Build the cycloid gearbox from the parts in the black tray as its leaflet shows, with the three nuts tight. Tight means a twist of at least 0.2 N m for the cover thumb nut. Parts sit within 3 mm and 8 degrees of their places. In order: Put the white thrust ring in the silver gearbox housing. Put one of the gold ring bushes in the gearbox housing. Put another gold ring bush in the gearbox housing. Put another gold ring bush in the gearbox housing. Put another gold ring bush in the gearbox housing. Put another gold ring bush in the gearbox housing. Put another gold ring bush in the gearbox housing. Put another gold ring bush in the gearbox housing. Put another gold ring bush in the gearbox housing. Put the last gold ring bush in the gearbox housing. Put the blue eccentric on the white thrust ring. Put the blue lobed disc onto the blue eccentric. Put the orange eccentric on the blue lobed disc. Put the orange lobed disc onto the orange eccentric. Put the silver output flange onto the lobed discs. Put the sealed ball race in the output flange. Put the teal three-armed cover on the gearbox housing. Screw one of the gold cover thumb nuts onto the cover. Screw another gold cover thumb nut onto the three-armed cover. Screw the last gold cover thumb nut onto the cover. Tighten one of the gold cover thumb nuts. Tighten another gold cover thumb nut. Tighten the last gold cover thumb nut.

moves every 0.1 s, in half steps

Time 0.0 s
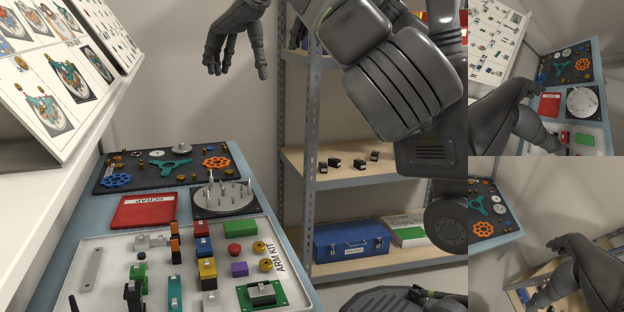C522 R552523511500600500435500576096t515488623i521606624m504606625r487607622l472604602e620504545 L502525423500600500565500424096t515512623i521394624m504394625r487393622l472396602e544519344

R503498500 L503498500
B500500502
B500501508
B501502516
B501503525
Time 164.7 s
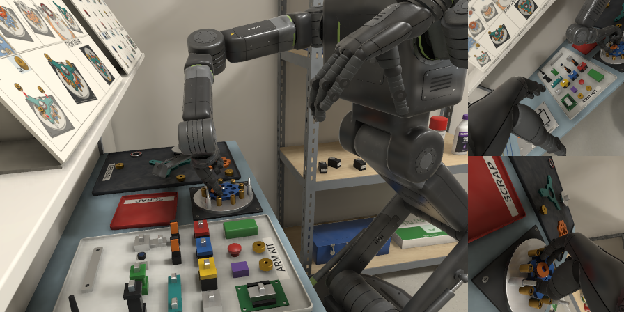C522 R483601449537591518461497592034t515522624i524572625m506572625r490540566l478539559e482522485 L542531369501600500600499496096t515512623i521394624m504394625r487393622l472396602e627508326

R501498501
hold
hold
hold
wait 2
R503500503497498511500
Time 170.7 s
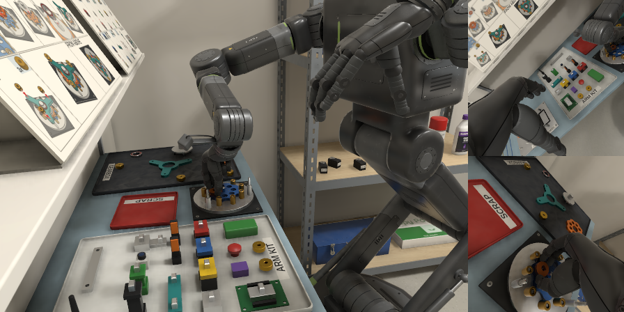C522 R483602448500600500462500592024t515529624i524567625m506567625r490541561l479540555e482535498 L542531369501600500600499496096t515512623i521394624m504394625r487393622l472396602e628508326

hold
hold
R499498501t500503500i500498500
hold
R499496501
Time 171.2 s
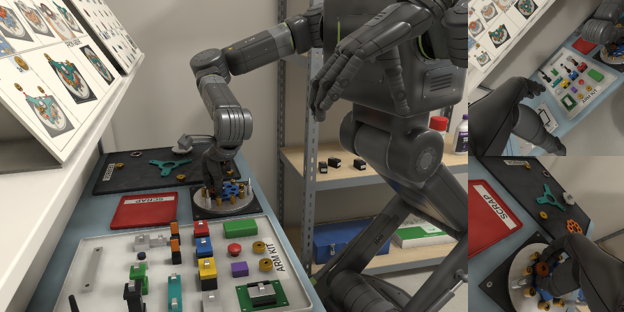C522 R483602449500600500462500592023t515529624i524567625m506567625r490541561l479540555e482535498 L542531369501600500600499496096t515512623i521394624m504394625r487393622l472396602e628508326

R499494501t500503499i500497500m500498500
R500492503
R501490501t501504499
R501488501
R499486501
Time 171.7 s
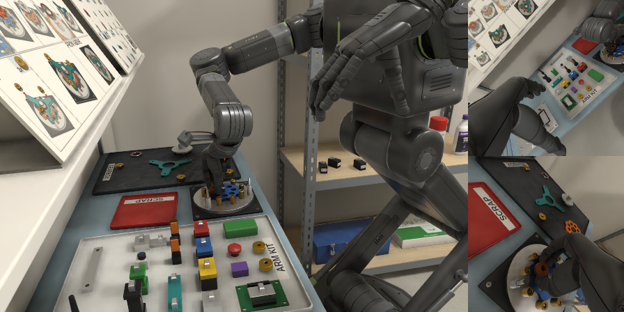C522 R483600449500600500462500592023t515529624i524566626m506566625r490541561l479540555e482534498 L542531369501600500600499496096t515512623i521394624m504394625r487393622l472396602e628508326

R499486501e496486499
hold
hold
hold
R509498506497488500500e494484506
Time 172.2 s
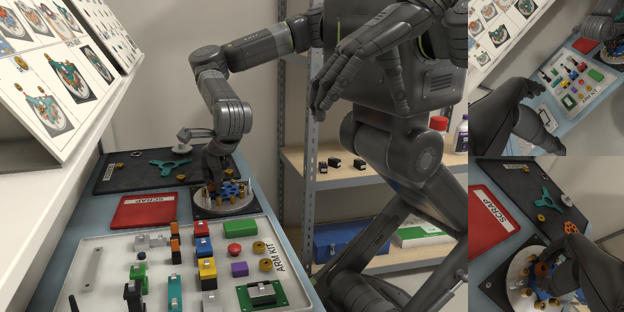C522 R483598448500600500462500592023t515529624i524567626m506566625r490541561l479540555e482533498 L542531369501600500600499496096t515512623i521394624m504394625r487393622l472396602e628508326

R516498507493474502500e492470511
R519496510492466500500e492470517
R519498510492466500500e495482520
R519498510493468502500
R517498508494470500500
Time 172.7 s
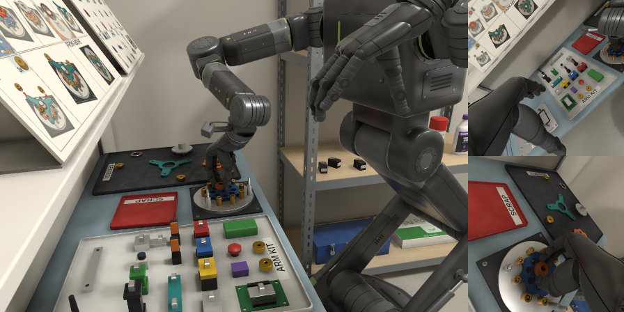C522 R488598450500600494437505578023t515529624i524567626m506566625r490541561l479540555e480527503 L542531369501600500600499496096t515512623i521394624m504394625r487393622l472396602e628507326

R511498505496480499500
hold
hold
hold
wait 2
R501500499503500503500
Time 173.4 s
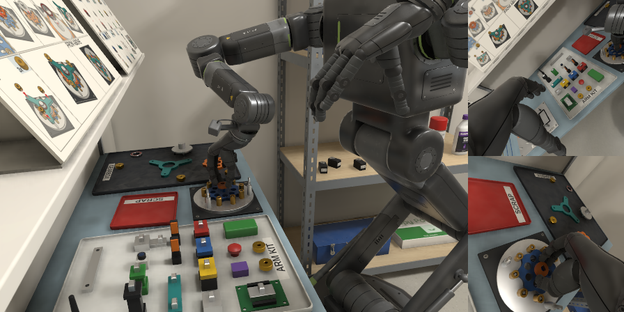C522 R489598450501600492433506574023t515529624i524567626m506566625r490541561l479540555e480527504 L542531369501600500600499496096t515512623i521394624m504394625r487393622l472396602e628507326

R500502497507500504500
R501504499
R500508500
R500510503
R500510503
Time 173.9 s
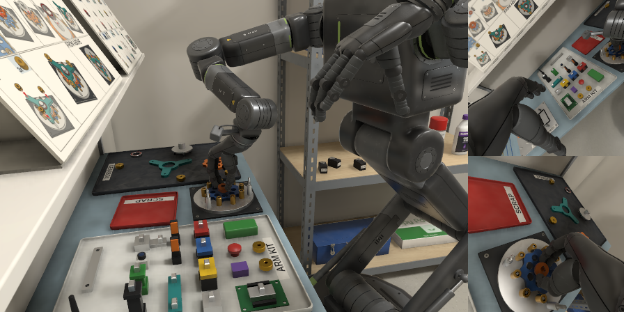C522 R489600450499600495433503574019t516531624i524566625m506566625r490541561l479540555e480528502 L542531369501600500600499496096t515512623i521394624m504394625r487393622l472396602e628507326

R500510503t500502500i499498500m500498500
R501498501
hold
Ri500497499m500499499
R499500501t500502500i500496499m500498499
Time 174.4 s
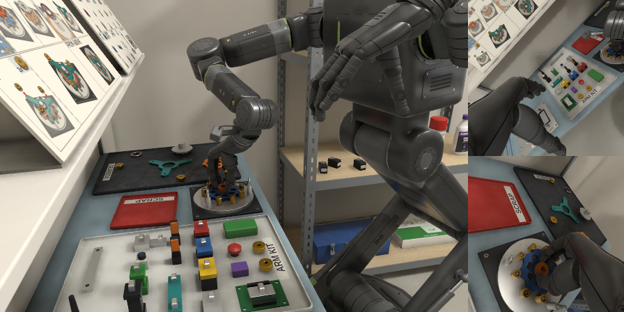C522 R489600450499600495433503574018t516532624i524565626m506565625r490541561l479540555e480528502 L542531369501600500600499496096t515512623i521394624m504394625r487393622l472396602e628507326

hold
hold
R501498501500498500500
R500500503500494500500t500502499
R499502501500490500500
hold
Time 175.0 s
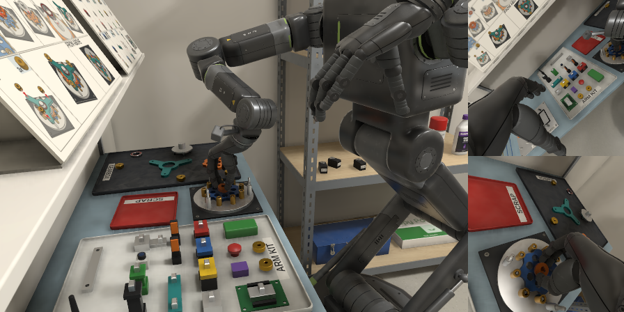C522 R489600450499600495430503571017t516532624i524565626m506565625r490541561l479540555e480528502 L542531369501600500600499496096t515512623i521394624m504394625r487393622l472396602e628507326

hold
R500500500500502500500
R501500499500506500500
R501502499500510500500
R503502500500512500500
